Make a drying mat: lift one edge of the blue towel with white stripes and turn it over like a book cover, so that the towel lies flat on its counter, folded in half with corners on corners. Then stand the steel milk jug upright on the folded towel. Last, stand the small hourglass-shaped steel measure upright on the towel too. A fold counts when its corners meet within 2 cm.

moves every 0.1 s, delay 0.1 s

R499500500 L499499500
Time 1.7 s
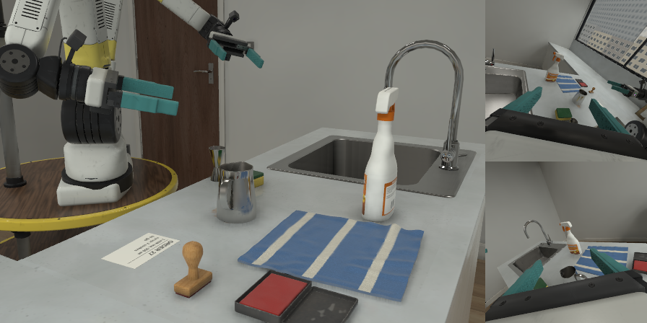C515 R469535474595521522520512403110e414455516 L502523595536532412412479456110e406458627

R501502498500500501500 L496503494501498500500
R504505495501501503500 L491508484502495501500
R507509492501503506500 L490513473504492501500
R509512490501503508500 L492518464506490501460
R512514487501504510500 L496522458506490502460
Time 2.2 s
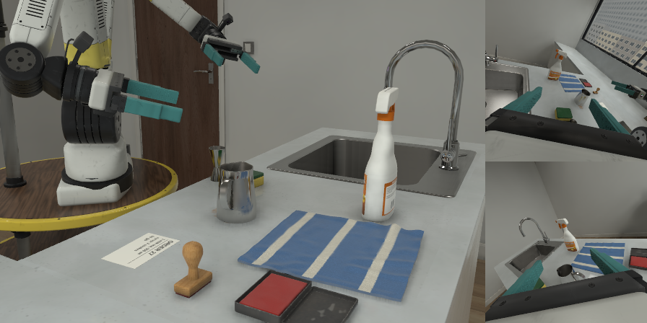C515 R473539471594528520516515402110e414455517 L499529583545537419418481446110e397456622

R514515485501504511500 L501523457506490503460
R515516485501504511500 L506523458506491503500
R514516485501504511460 L508522458506492503460
R515515485501504511460 L510522457506493503460
R515515485500505512460 L512522457506495502469
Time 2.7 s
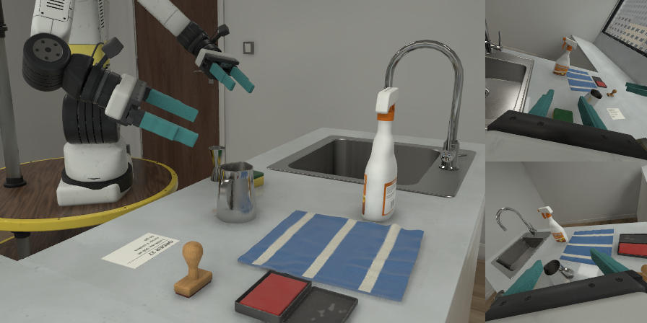C515 R480547463588545515507519402110e415455516 L502540562554547430428483433047e395455619

R516516484500505512460 L514521458506497502500
R516515484499504511460 L515520458506498502500
R516516484499504511460 L515520457506499502500
R516516483499505511462 L516520458505501502500
R517516483498505511500 L517520458505503502500
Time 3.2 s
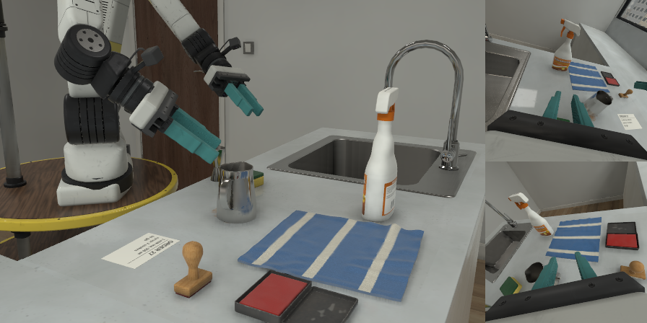C515 R491557453575565507493519402026e417456511 L511554536553558439431488429026e418458616

R517517483498505511500 L517520457506504502500
R516518483497505510500 L517520458506505501500
R516519483497505510500 L518520459505506501500
R515521483497505510500 L518520459505507501500
R514523484496505510500 L519520461505508501500
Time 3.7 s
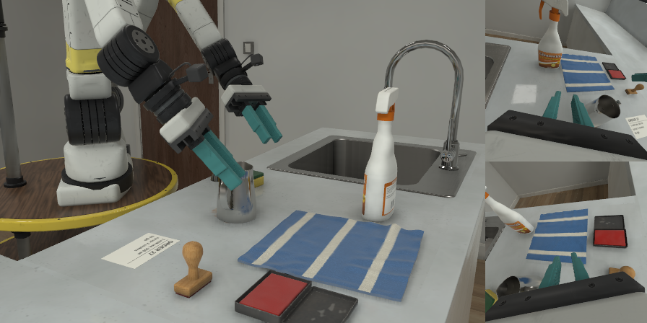C515 R500567444563578499482513402026e421458504 L520565515546566440425492434026e438465607

R511525486495505510500 L519520461505509500500
R509525488495505509500 L519520462505509500500e554546495
R505524491496505508500 L517523462505510500500e548547489
R501523494497505507500 L516526465505510499500
R499519498498503504500 L512526475504508499500
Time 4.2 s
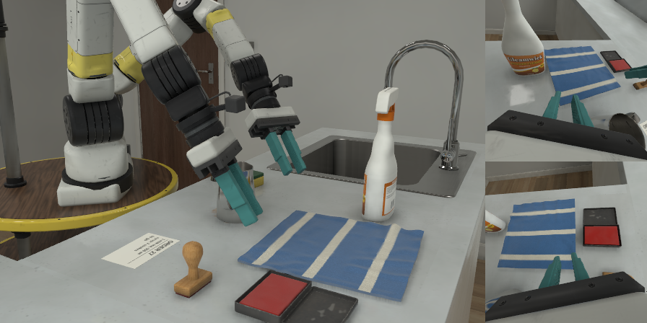C515 R506583437546588488471502404026e430463493 L531579491533574441413499450026e472493603

R498515500 L505523488502504500500
R497509501499501501500 L501515498500502499500
L499506500
L499500501500500500500
hold
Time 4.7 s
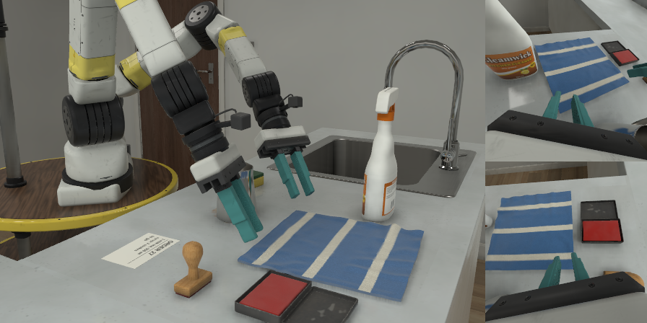C515 R505587437544588486470500405026e432464491 L533587488530575441411500454026e476499600

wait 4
R498499502 L498498502
hold
hold
hold
R499509501500500499500 L499510499
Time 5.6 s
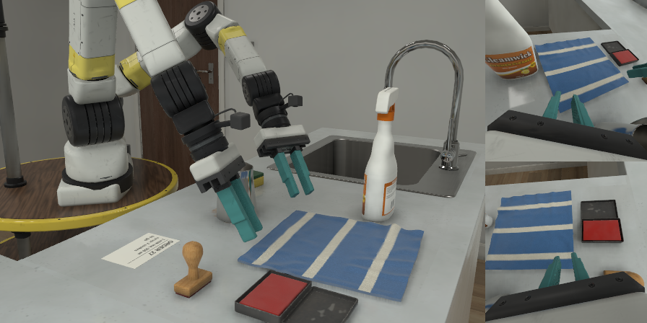C515 R505587437544589486470500405026e432464491 L533586488530575441411500454026e476499600

R500520502 L499520499499500499500
R500521502 L498522498
R500516502e500509483 L498517500
R499511502e498507486 L498512500
R498508501e500505490 L499508501
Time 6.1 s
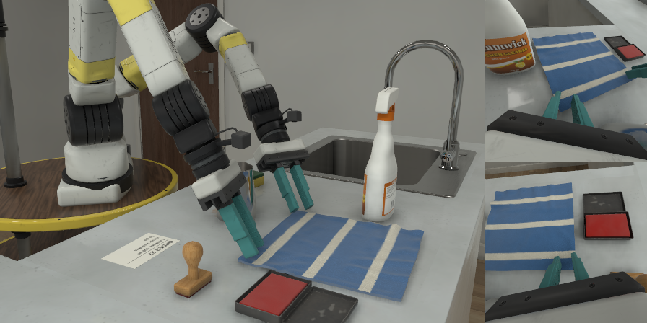C515 R506596438545588486470500405026e433468485 L533595487531574441411500454026e477501596

Re502503495
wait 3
R499503501
R499503502500500500491 L498503501501500500490
R499502503 L497503501501500500490
R500502505500500500490 L495503500500500500490
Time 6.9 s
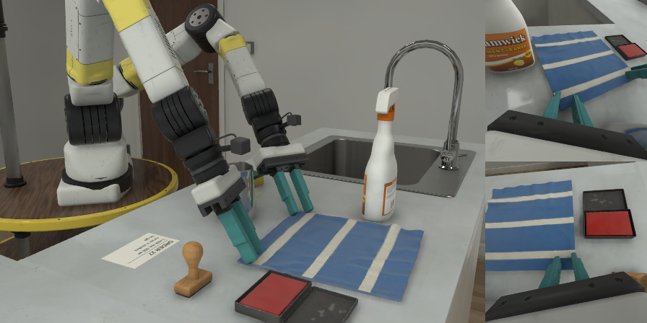C515 R506597438545588485470500405025e432468483 L533596487531574440411500454026e477501595

R500502506 L495502499500500500493
R499503504500500500492 L495502499501500500492
R499503505500500500492 L495503500501500500494
R499502504 L495503500
R499502504501500500495
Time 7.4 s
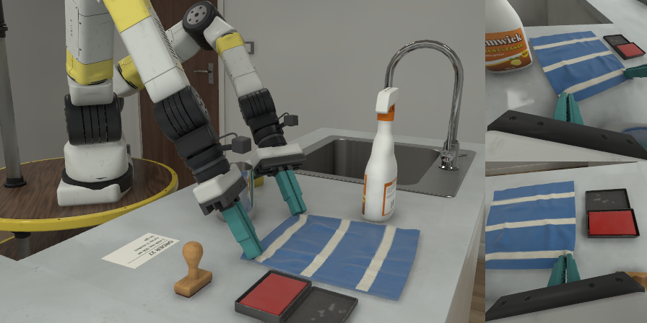C515 R506597440546588485470500405006e432468483 L531596486532574440411501454003e475499593

hold
L497503501
hold
hold
hold
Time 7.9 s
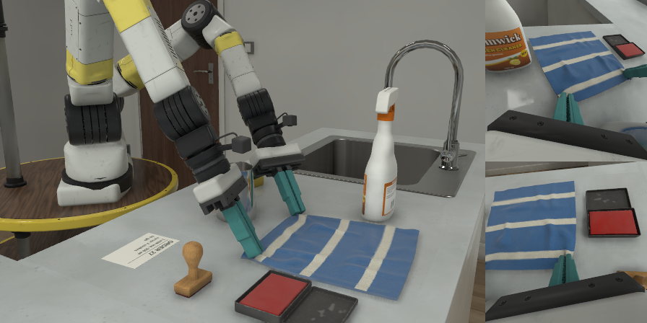C515 R506597440546588486470500405003e432468483 L531596486532574440411501454003e475499593

R500495501500500501500 L499496501
R502487499 L501488500501499501500
R507477495 L508478498504496498500
R510471492 L512471495507492494500
R513471490499501499500 L514472492509489492500
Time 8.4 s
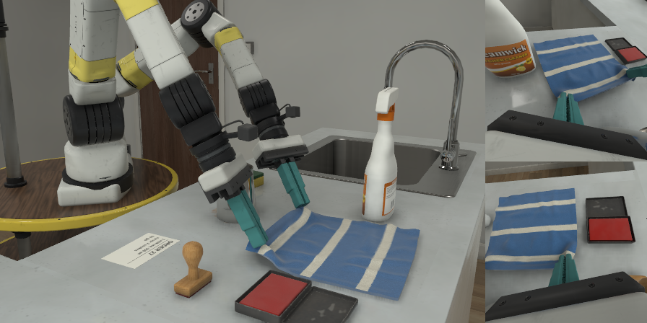C515 R510589438545588486470500405003e434465490 L534589485538576447414506449003e472495589

R515476490499502499500 L516477493510487490500
R516480490499502499500 L517481492510487489500
R518483490499502499500 L519483491510487489500
R523485488500502499500 L523485489509487488500
R528486485500502499500 L527486486507488488500
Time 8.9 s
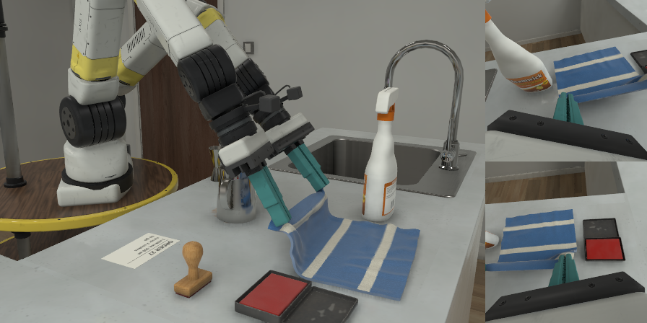C515 R520578432546587484466500406003e438466492 L545579479562573472432532434003e462492567

R534490481499501499500 L533490482503491490500
R539496478499501498500 L538496480500494493500
R540506478499500498500 L539505480499497495500
R538514480 L537514481498500496500
R530522484499500498500e524526478 L530522484498501497500
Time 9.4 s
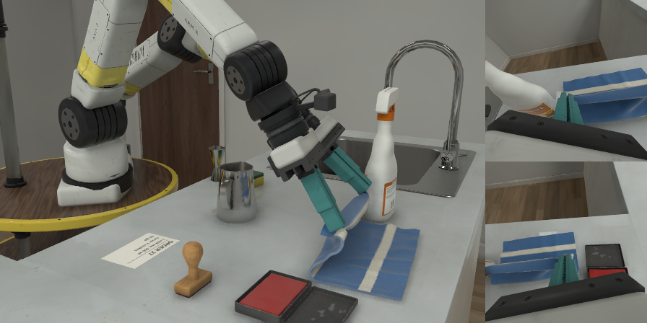C515 R541580420547587483465500406003e453476484 L565579468572566479443540428003e466512552

R522526487498500497500 L522526489498501497500
R512525491 L513525493498501497500
R506521497 L507521497498501497500
R501512499 L502512499
hold
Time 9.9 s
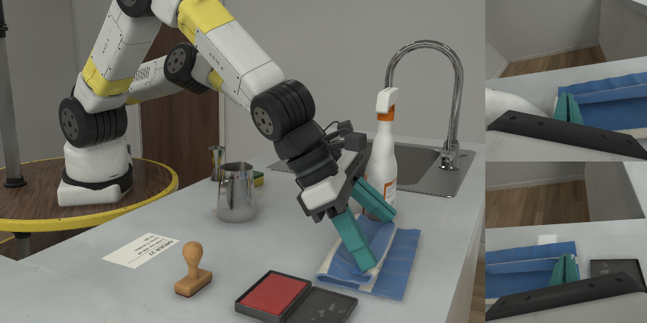C515 R549592416549585482466500406003e459484477 L572591464574563477443540428003e469525547

hold
L499499502
hold
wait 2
R499499500500500500521 L498499501500500500521
hold
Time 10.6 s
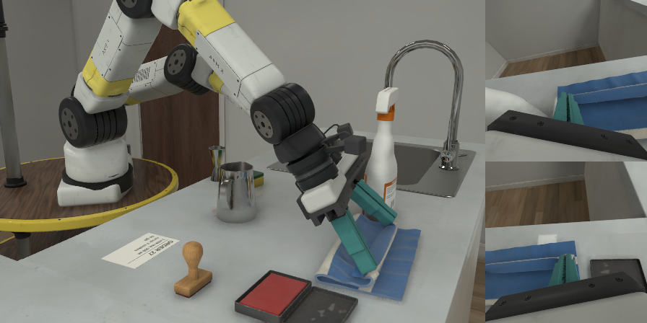C515 R549592416549585482466500406003e459485476 L572591463574563476443540428003e469526547

hold
hold
hold
L498499501
R499492501500500499500 L499490501
